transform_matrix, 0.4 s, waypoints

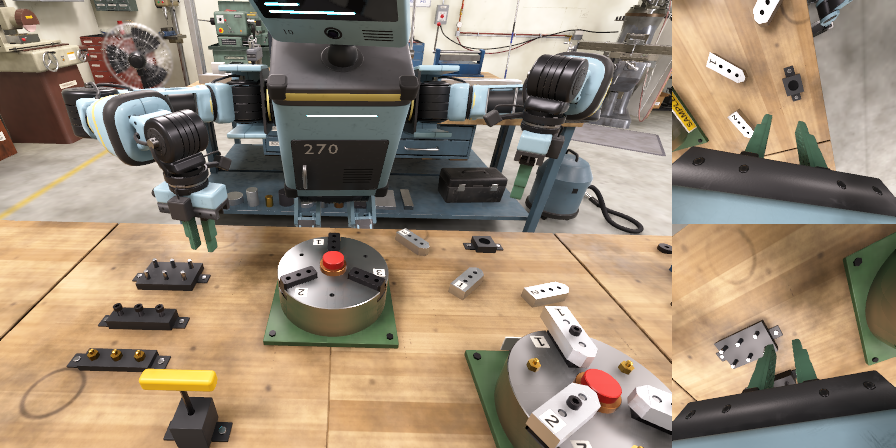R 476 -279 93, 0 1 -100, 27 96 1, 24. L 411 345 171, 0 -1 -100, -83 56 0, 34. Base. Camera 1016 -58 480, -84 5 -54, 5 100 2
right matrix: -0.963 0.271 -0.002 0.476 0.271 0.963 0.006 -0.279 0.003 0.006 -1.000 0.093; gripper: 0.024
left matrix: -0.556 -0.831 0.000 0.411 -0.831 0.556 -0.006 0.345 0.005 -0.003 -1.000 0.171; gripper: 0.034
base: 0.000 0.000 0.000

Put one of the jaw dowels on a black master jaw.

right matrix: -0.998 0.070 -0.006 0.455 0.070 0.998 0.002 -0.324 0.006 0.001 -1.000 0.064
left matrix: -0.556 -0.831 0.000 0.411 -0.831 0.556 -0.004 0.345 0.004 -0.002 -1.000 0.171
